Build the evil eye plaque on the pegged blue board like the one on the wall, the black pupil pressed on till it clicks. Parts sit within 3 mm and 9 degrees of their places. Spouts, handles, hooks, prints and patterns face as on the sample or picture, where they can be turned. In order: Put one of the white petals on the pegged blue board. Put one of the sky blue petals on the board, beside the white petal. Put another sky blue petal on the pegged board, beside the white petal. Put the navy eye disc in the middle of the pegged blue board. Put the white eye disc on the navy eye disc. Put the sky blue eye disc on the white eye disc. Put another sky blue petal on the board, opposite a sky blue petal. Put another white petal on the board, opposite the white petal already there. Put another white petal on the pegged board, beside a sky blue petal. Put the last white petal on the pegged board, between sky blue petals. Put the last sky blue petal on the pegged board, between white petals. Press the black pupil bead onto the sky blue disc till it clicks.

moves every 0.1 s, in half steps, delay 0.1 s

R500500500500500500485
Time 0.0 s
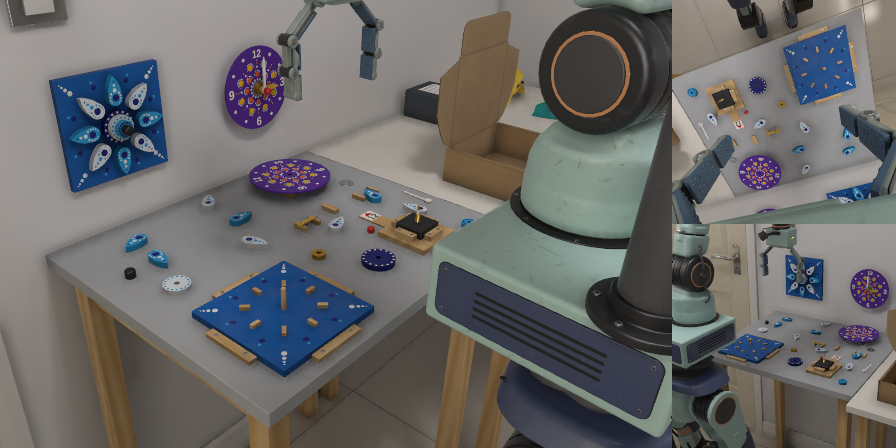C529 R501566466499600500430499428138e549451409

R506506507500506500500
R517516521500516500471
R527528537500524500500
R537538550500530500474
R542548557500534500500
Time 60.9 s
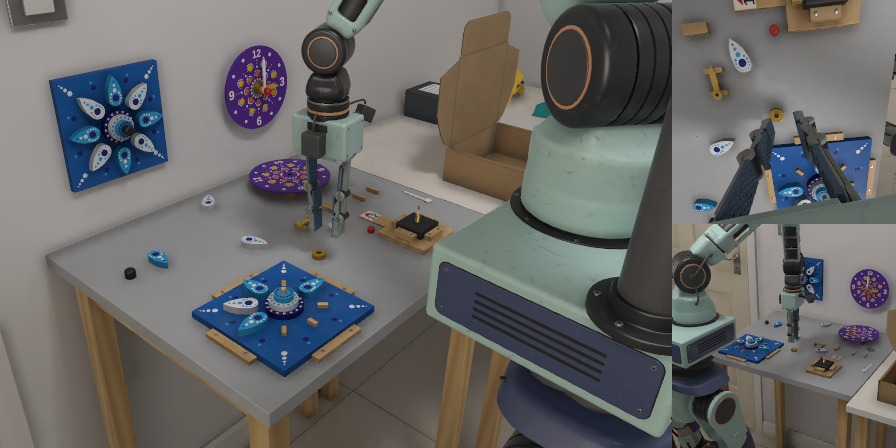C529 R500624479500600500586500449031e548484460

R514510585502486501500
R513514581502486501500
R512518569502486501500
R510522546502488501500
R503522521502492501500
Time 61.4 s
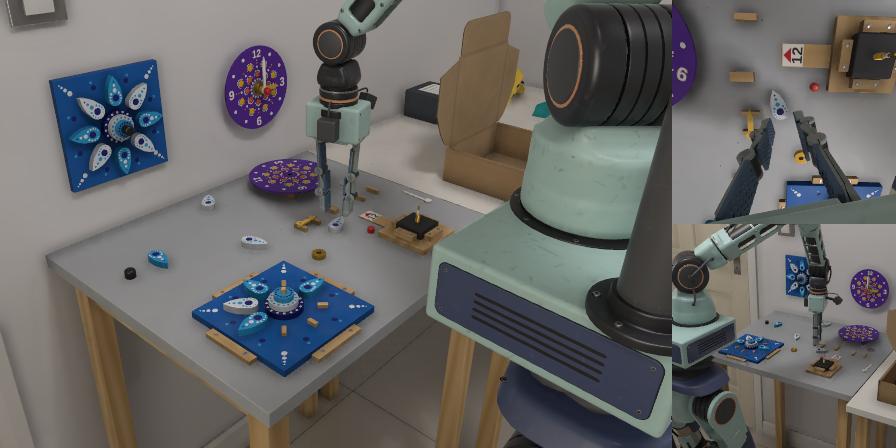C529 R504627501499600499592500461031e556495468

R502514505
R500504500
hold
hold
R500512500
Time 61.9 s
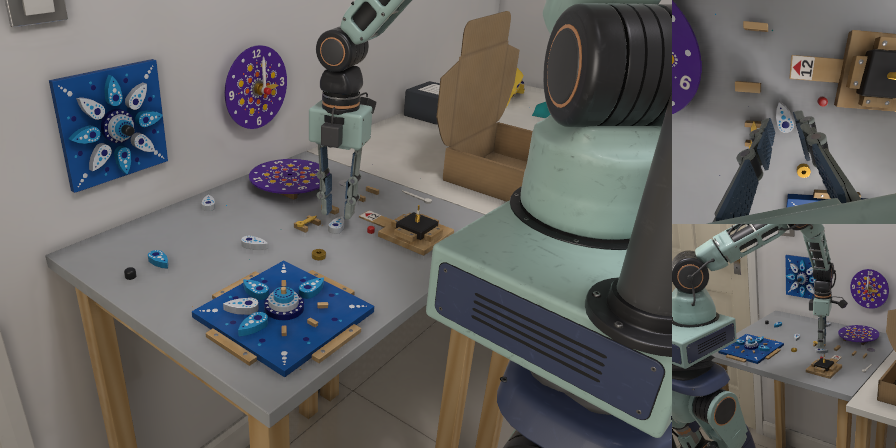C529 R504630504499600500593501464031e556498470

R499522502
R497526501
R498524499
R500516500
R500510500
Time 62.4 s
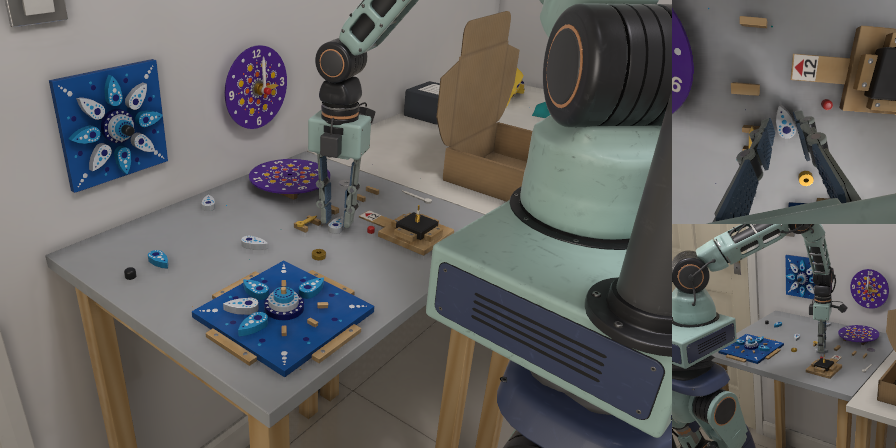C529 R504635504499600500593501464031e554501471

hold
hold
R500500500500500500486
hold
hold
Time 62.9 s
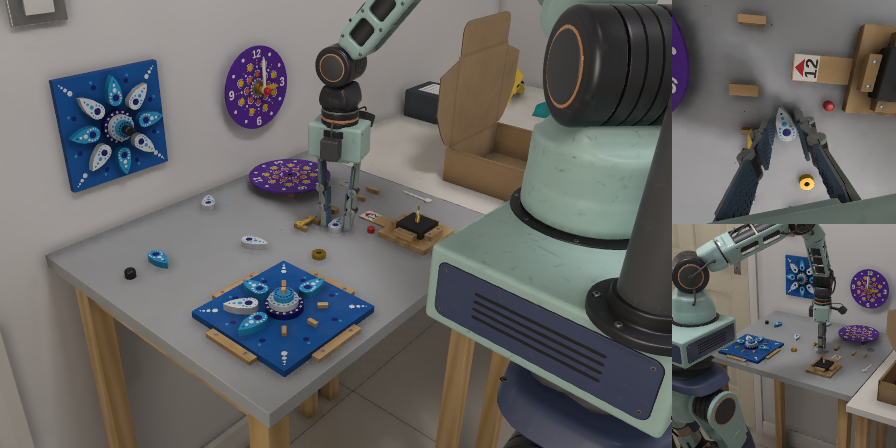C529 R504637504499600500593501464031e554502471

hold
hold
hold
R501498498
R501482498
R499464493500502500500
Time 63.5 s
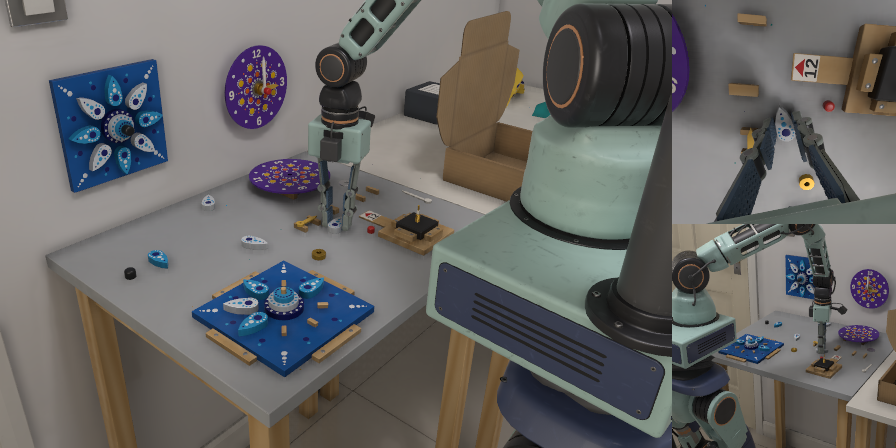C529 R504636504499600500593501464025e554502471

R498458471500510500500
R496462446501520498500
R495470434501528498500
R496478428498534499500
R495486425497536501500
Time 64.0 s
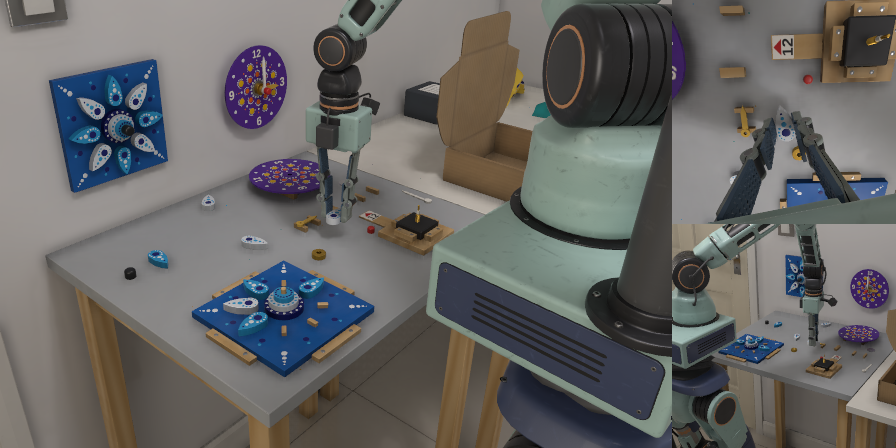C529 R503627494499600501587501451025e552490465

R495490425498536499500
R495492425498536499500
R495494425498536499500
R497496426498536499500
R495498425498534499500
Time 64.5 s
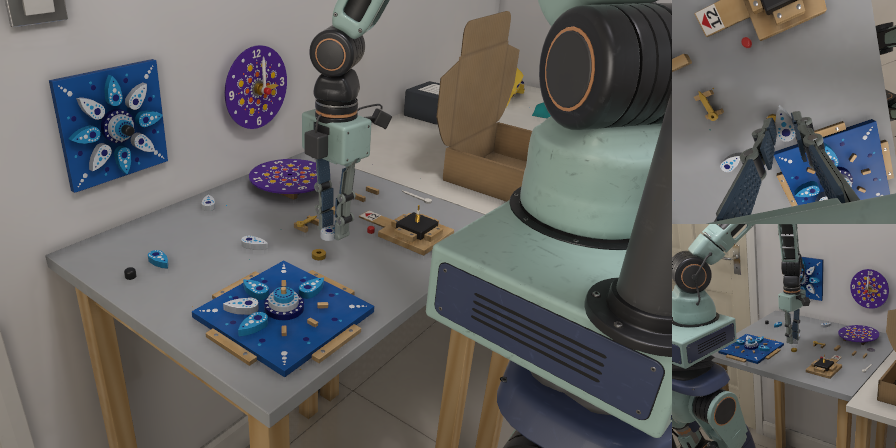C529 R502624473499600500566501425025e543479454

R494500427500534500500
R494502427500536500500
R495504425498536499500
R495506425498536499500
R495512425500536500500
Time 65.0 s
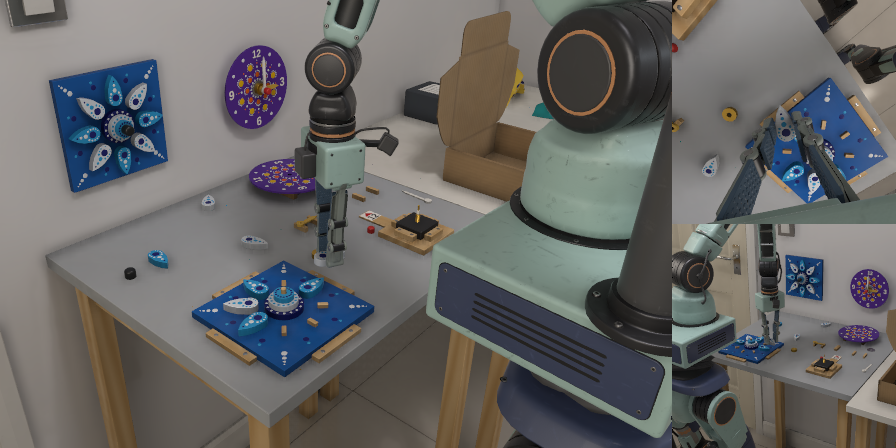C529 R501624453499600500537500407025e531473442

R495518429500534500500
R497520453498528499500
R499522478498522499500
R501514494500512500500
hold
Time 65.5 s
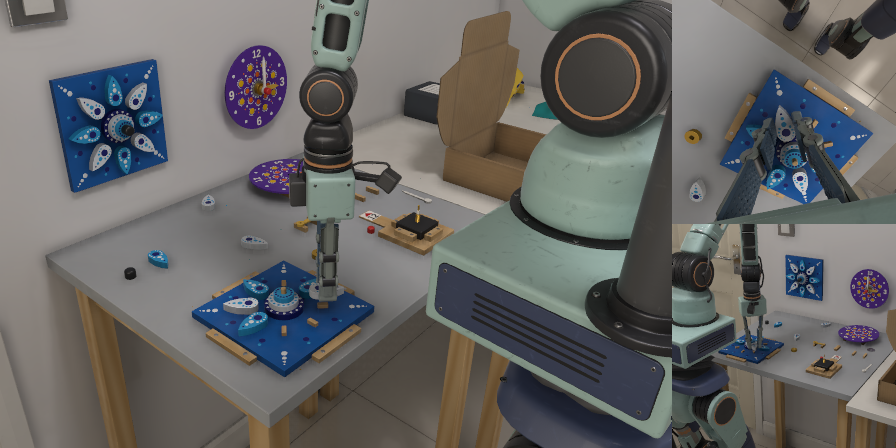C529 R500629438500600500509500400025e518474432

R500500500
R500500500500500500500
hold
R500504500500498500500
R500510500500496500500
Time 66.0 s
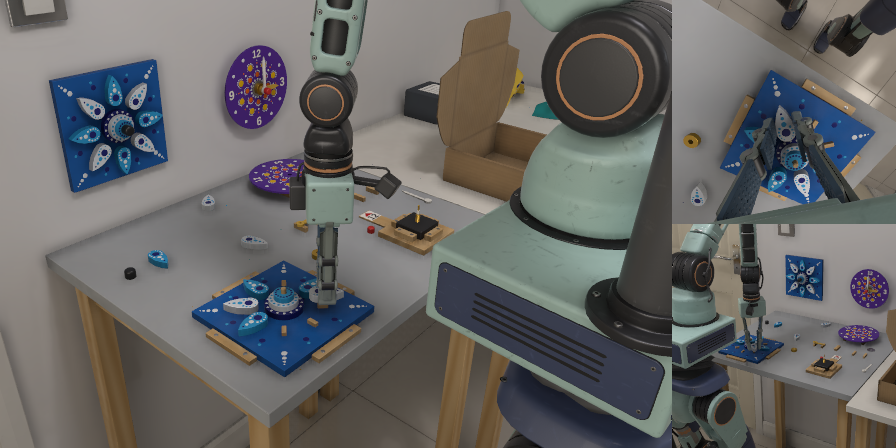C529 R500630438499600500507500400025e517474431

R500512500
R500510500
R500510500
R500510500
R501510498
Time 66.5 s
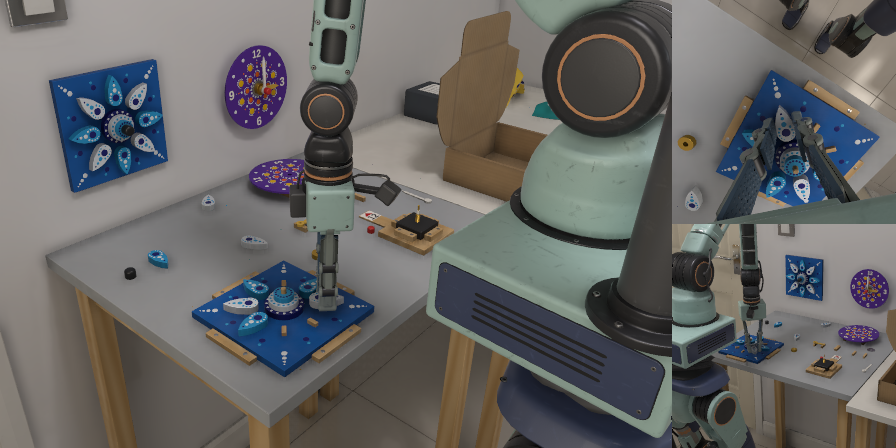C529 R500633438499600500509500400025e514476432

R501508498
R500504500
R500500500
hold
hold
hold
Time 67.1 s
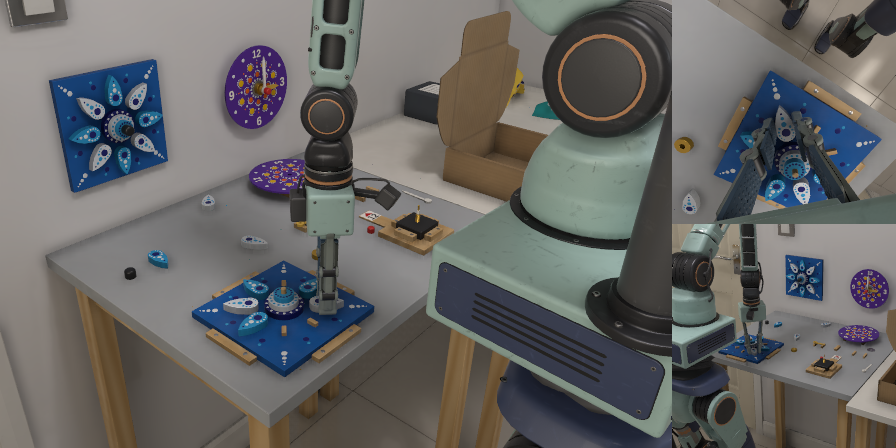C529 R500634438499600500509500400025e513478432

hold
hold
R500500500500500500510
R500500500500500500506
hold
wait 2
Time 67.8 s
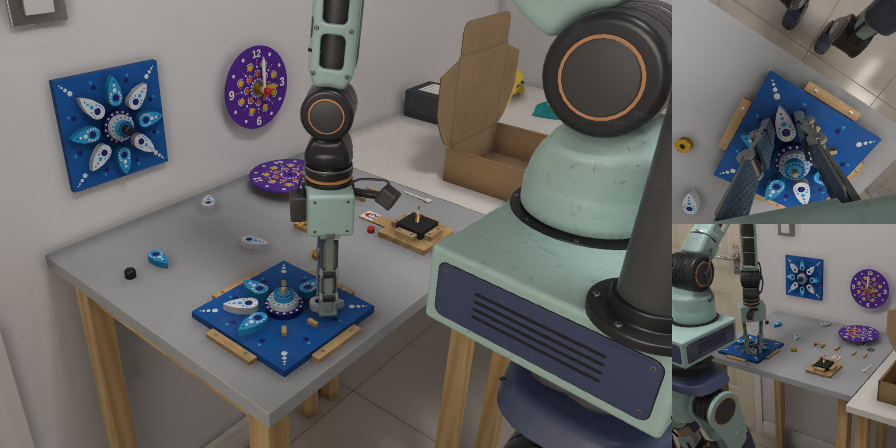C529 R500634438499600500509500400031e513478432

hold
R499480502
R498462505500500500504
R483460527500506500500
R465468552500510500509
R455478570498514499500
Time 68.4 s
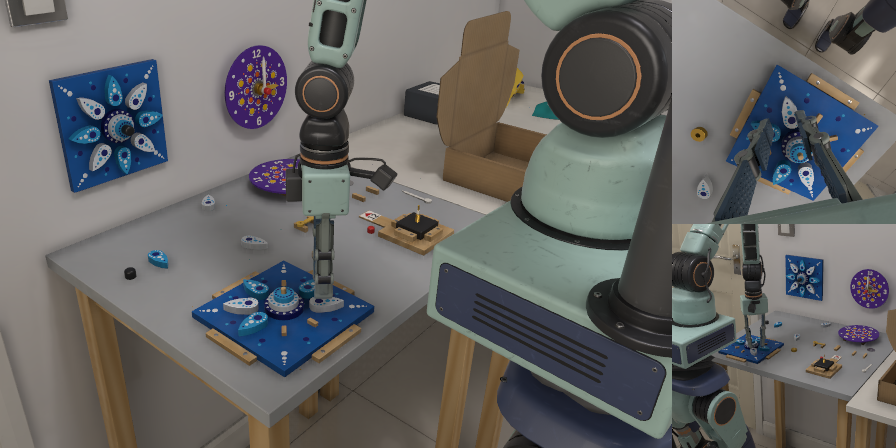C529 R497627442499600501506501400037e519473432

R451486574500518500500
R450492576500520500500
R450496576500518500500
R452500577500518500500
R449502578502520501500
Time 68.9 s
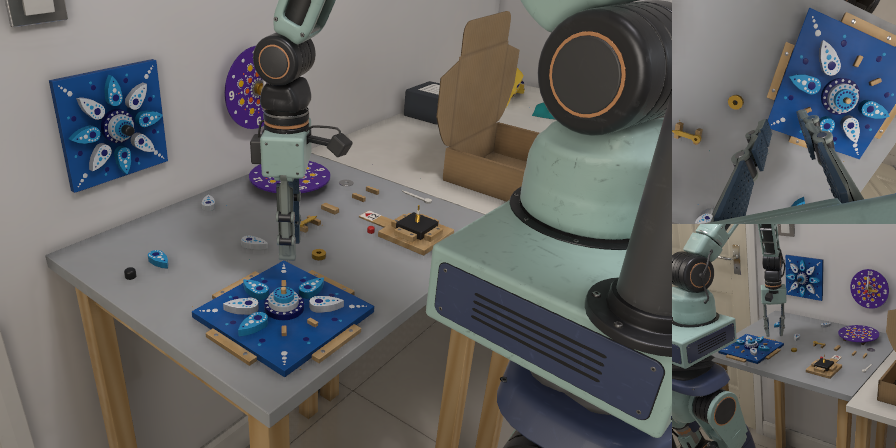C529 R484624462500600499490499401040e524477442

R450506576502518501500
R451510574502518501500
R454516571502518501500
R461520561502518501500
R476522537502516501500
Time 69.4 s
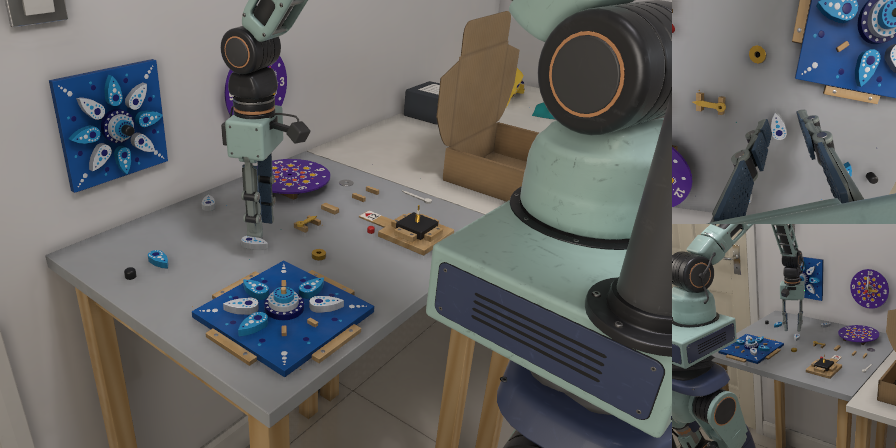C529 R470626482500600499472499404040e519490450

R488520517502510501500
R495512506501506503500
hold
hold
hold
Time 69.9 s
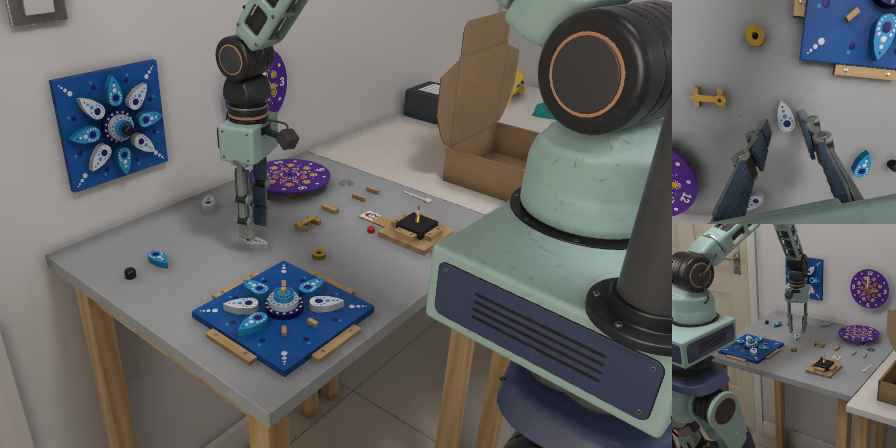C529 R468630486499600499465499406040e517496453

R501512498
R500524496
R499528497
R500524500
R501518498
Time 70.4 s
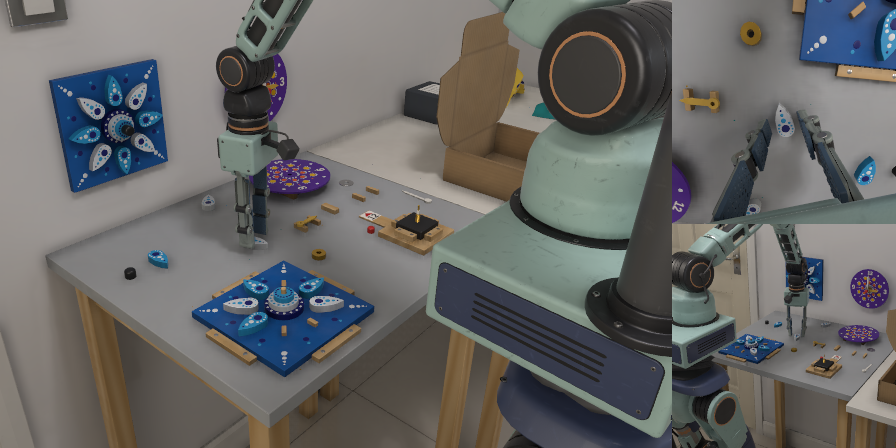C529 R468635486499600500465499406040e516498453

R500510500
R500504500
hold
R500500500500500500477
hold
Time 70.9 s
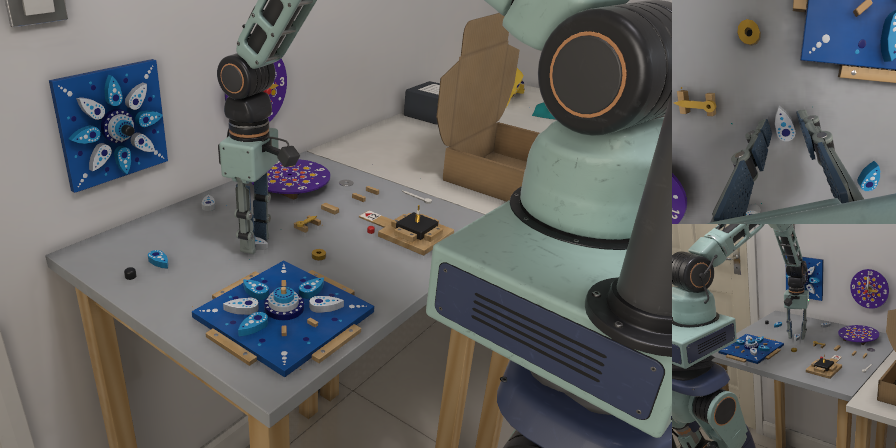C529 R468637486499600500465499406040e515500454

hold
hold
hold
hold
R500498500500500500492
R501482498
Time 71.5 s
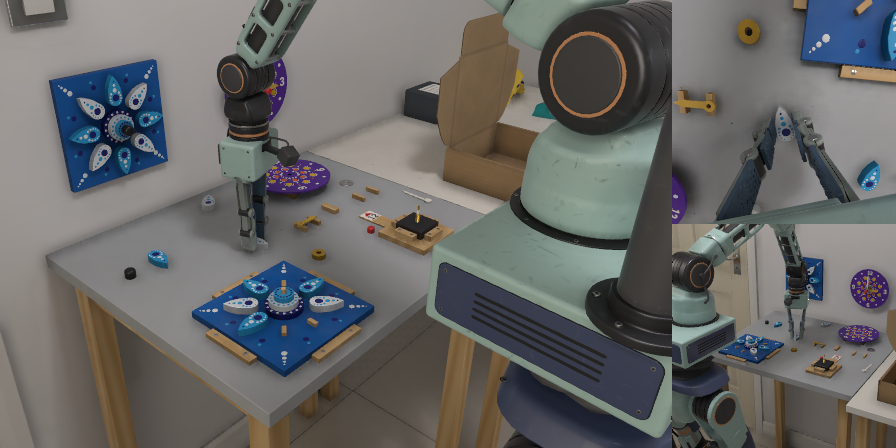C529 R468636486499600500465499406025e515500454

R502464492500502500500
R508452473500510500500
R514452449501520498500
R517460433501528498500
R518470427498534499500
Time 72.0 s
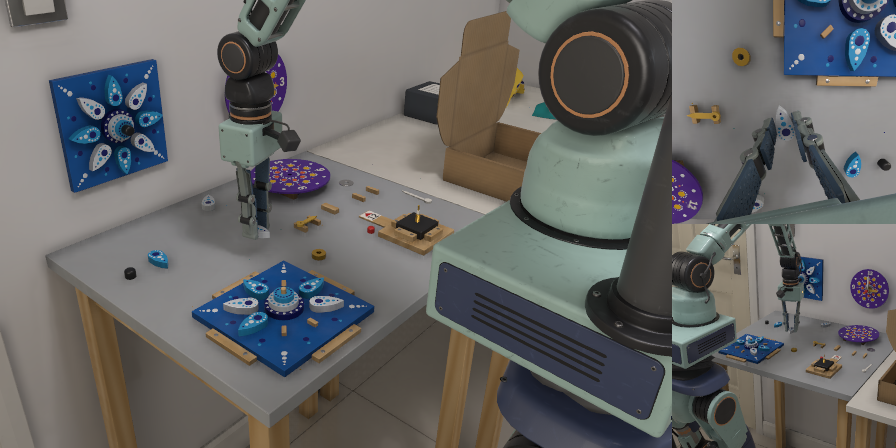C529 R470626478499600501456500410025e516490448

R521476426498536499500
R522482424498536499500
R521486421498536499500
R521490420500538500500
R522492422500536500500
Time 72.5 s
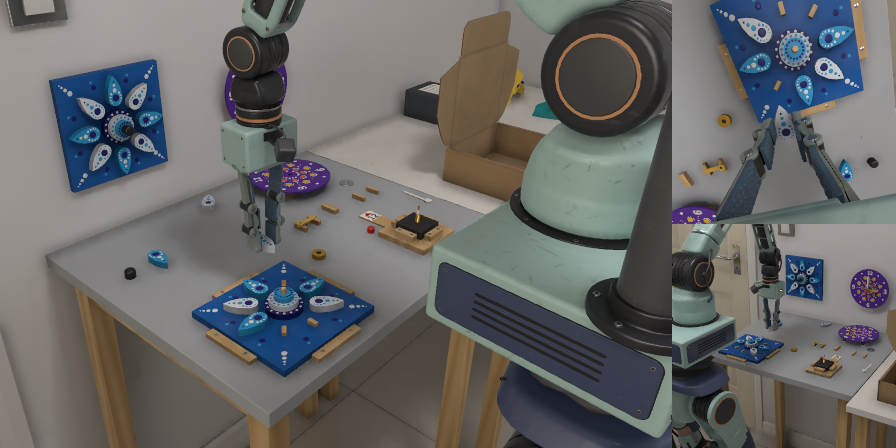C529 R476621457499600500428500431025e515477434

R521494421498536499500
R520498423498536499500
R521502421498536499500
R521506421500536500500
R522514424501536498500
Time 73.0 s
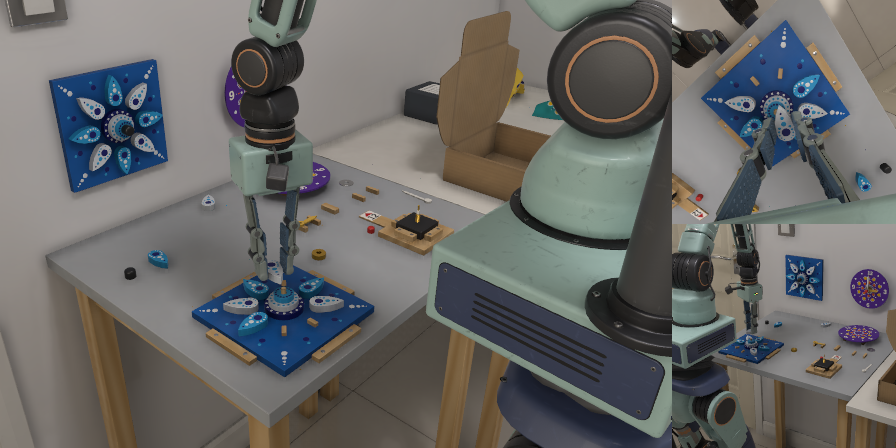C529 R482620435499600500408499460025e513470420

R517526433499536497500
R515538443498534499500
R511538467500528500500
R502530490499522502500
R501516498
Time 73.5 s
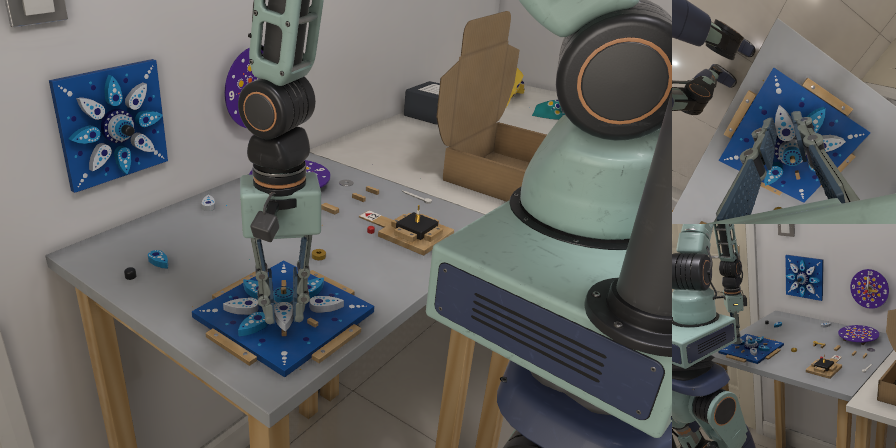C529 R486628421500600501401500490025e506473410

R500504500
R500500500500500500500
hold
hold
R500504500
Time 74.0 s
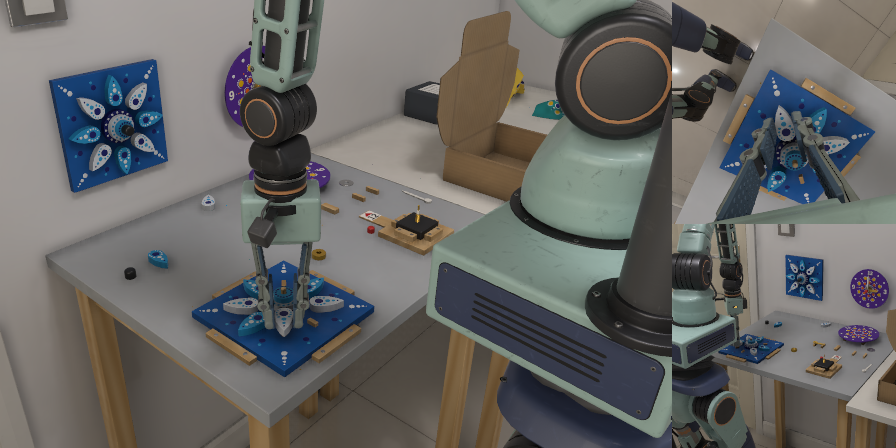C529 R485630421499600500400499493025e504475412

R501508498
R501512498
R498510499
R498510499
R500510500
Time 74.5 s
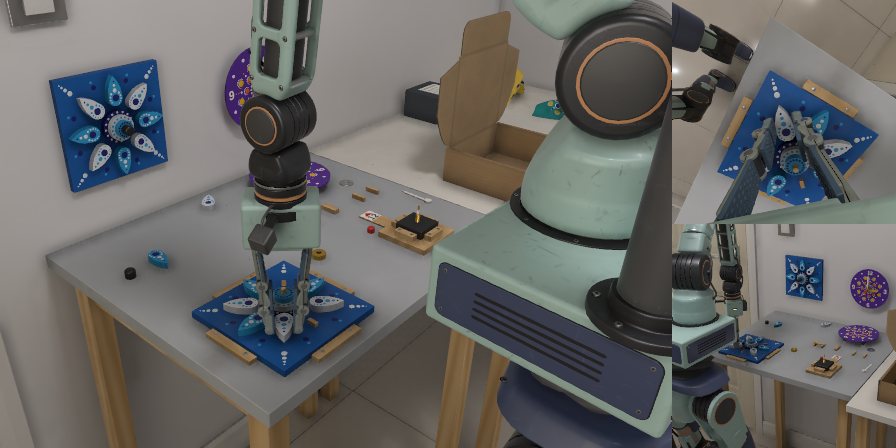C529 R485632421499600500400499493025e503476412

R500508500
R500506500
R500504500
hold
hold
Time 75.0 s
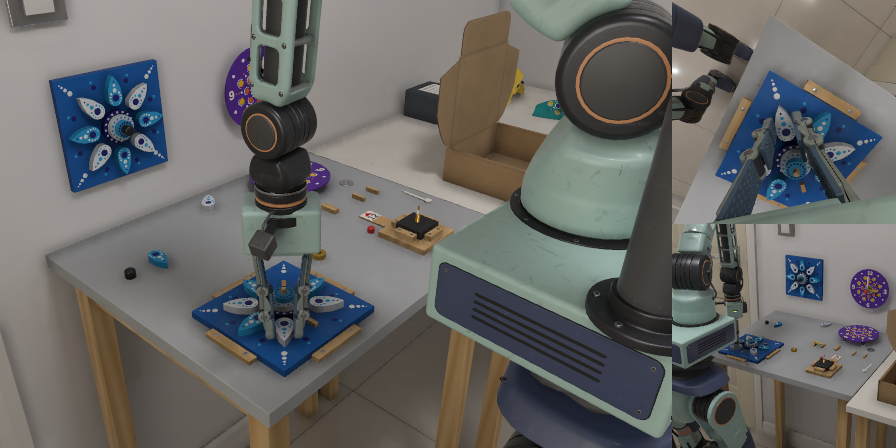C529 R485634421499600500400499493025e502478413

R500502500500500500510
R500502500500500500506
hold
hold
hold
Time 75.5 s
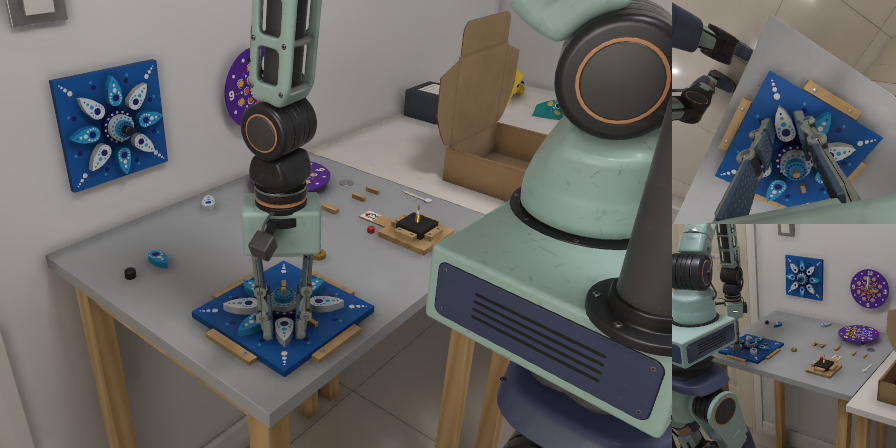C529 R485634421499600500400499493031e502478414

hold
R500480500
R498460504500500500504
R491448520502500501500
R483450543504500500507
R470462570506498501500
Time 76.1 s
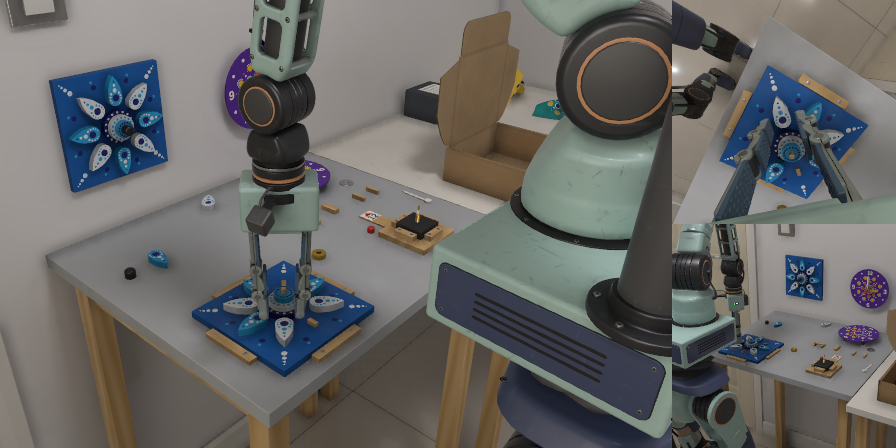C529 R484625424499600501400499493037e506473411

R460476592506498501500
R458486602507498499500
R459492600507498499500
R457496599508498502500
R457498599508496502500e490528542
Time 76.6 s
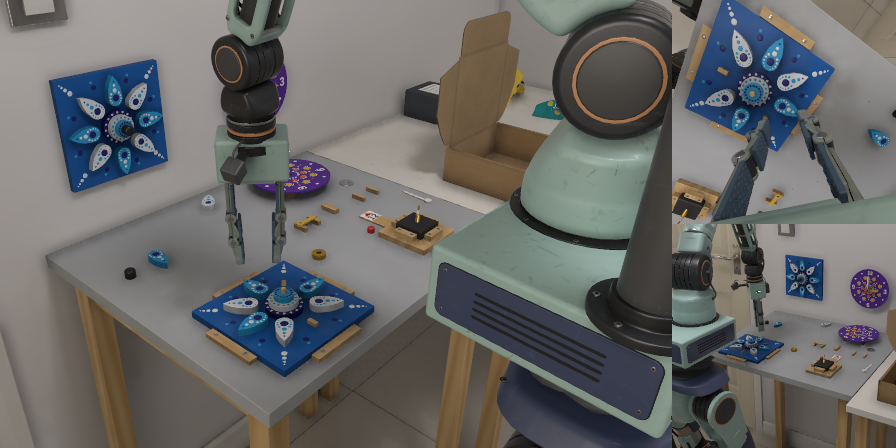C529 R473620449499600506400500491040e507473416

R455500603508496502500e489532543
R456502601508498502500
R456502601508498502500
R456502601508498502500
R457506599508498502500
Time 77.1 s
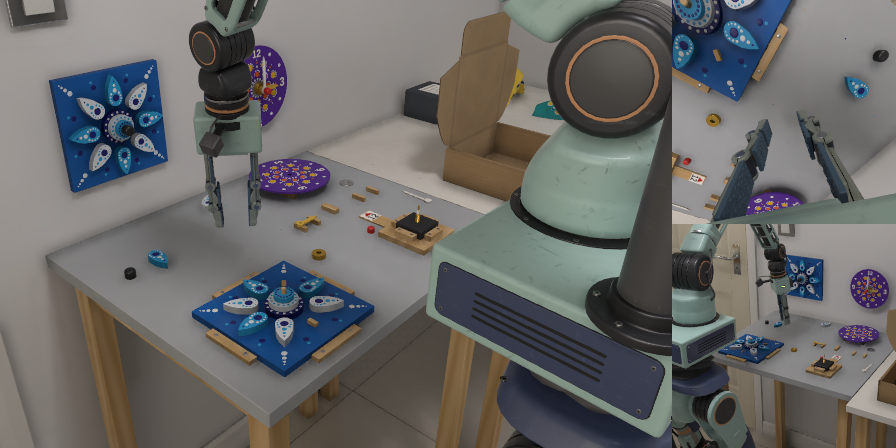C529 R461620477498599513401500488040e504483427

R456508601507498503500
R456510601507498503500
R457510599508498502500
R457512599508496502500
R457516599508496502500
